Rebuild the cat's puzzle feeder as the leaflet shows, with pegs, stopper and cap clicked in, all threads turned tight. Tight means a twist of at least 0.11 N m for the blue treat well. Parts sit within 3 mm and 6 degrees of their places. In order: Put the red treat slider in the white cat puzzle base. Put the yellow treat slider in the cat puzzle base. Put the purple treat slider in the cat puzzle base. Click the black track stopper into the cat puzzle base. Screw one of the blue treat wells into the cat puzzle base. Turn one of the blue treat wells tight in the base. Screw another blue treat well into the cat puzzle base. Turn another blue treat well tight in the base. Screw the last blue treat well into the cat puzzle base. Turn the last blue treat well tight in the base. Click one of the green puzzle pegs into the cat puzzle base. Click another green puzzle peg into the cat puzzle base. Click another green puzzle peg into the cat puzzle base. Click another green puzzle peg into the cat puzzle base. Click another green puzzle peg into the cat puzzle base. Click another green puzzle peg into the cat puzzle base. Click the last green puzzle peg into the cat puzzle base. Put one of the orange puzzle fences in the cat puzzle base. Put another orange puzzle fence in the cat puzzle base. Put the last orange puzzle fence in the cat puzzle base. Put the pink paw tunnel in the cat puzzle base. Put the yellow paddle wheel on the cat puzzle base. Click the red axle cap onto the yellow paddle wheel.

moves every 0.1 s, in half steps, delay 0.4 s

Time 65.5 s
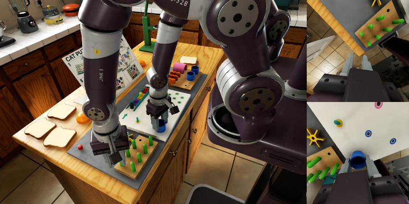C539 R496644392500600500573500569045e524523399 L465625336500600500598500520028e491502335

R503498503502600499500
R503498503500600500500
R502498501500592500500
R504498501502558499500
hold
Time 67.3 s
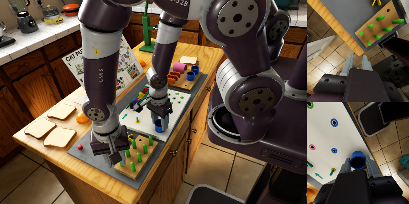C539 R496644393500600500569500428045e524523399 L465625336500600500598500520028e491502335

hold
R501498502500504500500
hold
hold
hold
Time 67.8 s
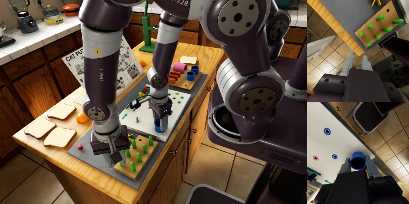C539 R497644393500600500547500412046e524523399 L465625336500600500598500520028e491502335

R500498500500502500513
hold
R502500501
hold
R504492501
R504480501
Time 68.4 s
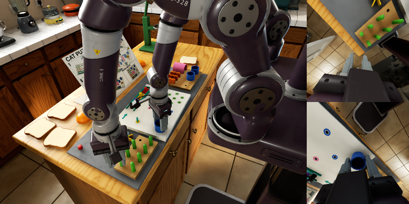C539 R497644393500600500546500411058e524523399 L465625336500600500598500520028e491502335

R507462508501492502500
R512446526500476500500
R524450549500456500500
R536472575500432500500
R543492591499416498500
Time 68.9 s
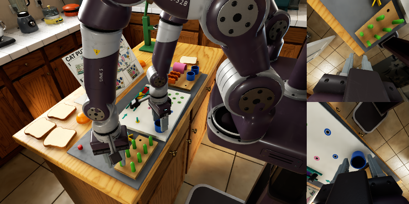C539 R497642393500600500546500411059e525521400 L465625336500600500598500520028e491502335

R546498597499410498500
R546500597500410500500
R546500597500410500500
R546500597502410499500
R546498597502410499500
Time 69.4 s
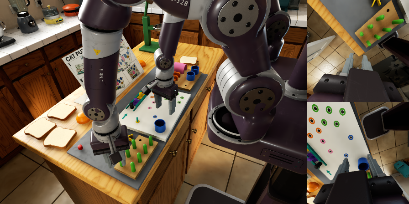C539 R503633408499600500582500443059e530511410 L465625336500600500598500520028e491502335

R546498595502410499500
R546500597500410500500
R545500597500412500500
R545500597502412499500
R546500595502410499500
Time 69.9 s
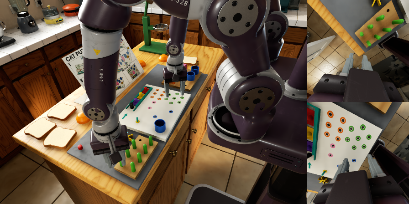C539 R515633433499600499597501523059e535509429 L465625336500600500598500520028e491502335

R546500595502410499500
R545500597502410499500
R545500597502410499500
R541500594502414501500
R542500588502420501500
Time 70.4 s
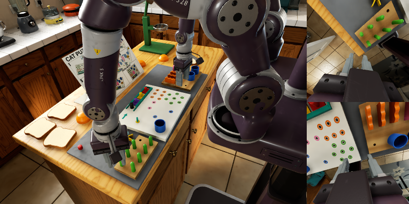C539 R528633458499600499548501588059e544509448 L465625336500600500598500520028e491502335

R533504567502438499500
R520510538502464499500
R509510516502484499500
R504506507502494499500
R503502503502496499500
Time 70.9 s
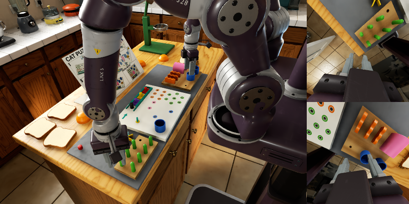C539 R539633483499600499470500596059e555511463 L465625336500600500598500520028e491502335

R502500499
hold
hold
hold
hold
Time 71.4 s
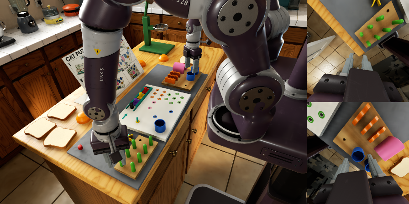C539 R542635489500600500453500588059e556513467 L465625336500600500598500520028e491502335

hold
R501498498
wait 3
R502512499
R502526499
R502538499
R500542500
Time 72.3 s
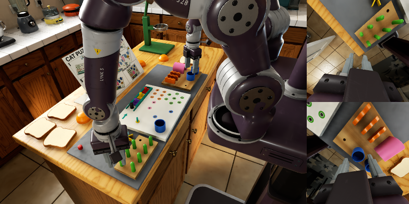C539 R542635489500600500453500588059e556513467 L465625336500600500598500520028e491502335

R502534499
R502518499500500500460
R502506499500500500460
R502500499500500500460
R501500498502500499490
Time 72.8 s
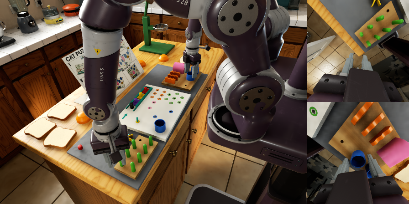C539 R542644489500600500453500588059e554520470 L465625336500600500598500520028e491502335

R501496498502500501490
R502486499501500502490
R502470499
R498444492500494500500
R490428480500484500500
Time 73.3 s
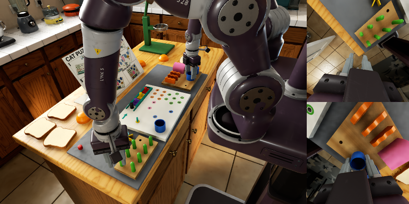C539 R542646489500600500453500588045e553522470 L466625336500600500598500520028e491502335

R475440451498460499500
R456464426498436499500
R446484412500422500500
R445494408498418501500
R447498408498416501500
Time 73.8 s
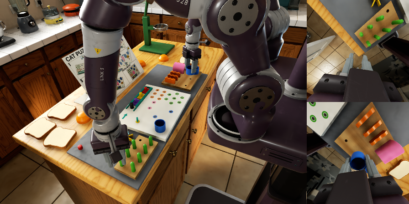C539 R540633486499600501445499584045e555513465 L466625336500600500598500520028e491502335

R447500408499416502500
R447500408496418501500
R446498406496418501500
R446498406498416501500
R444500406498416501500
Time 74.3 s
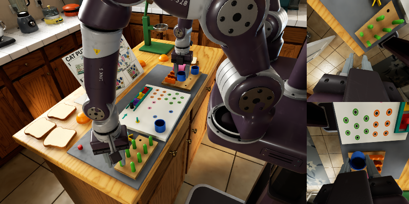C539 R525630463500600501403500526045e545508450 L465625336500600500598500520028e491502335

R445500408496416501500
R445500408496418501500
R445500408496418501500
R447500410497418503500
R451510417499426502500
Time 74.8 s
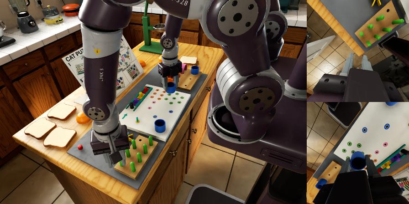C539 R509630439501600501413501452045e535509432 L465625336500600500598500520028e491502335

R460522431498438501500
R474530458498460501500
R490528482
R499516496499496502500
R504504501
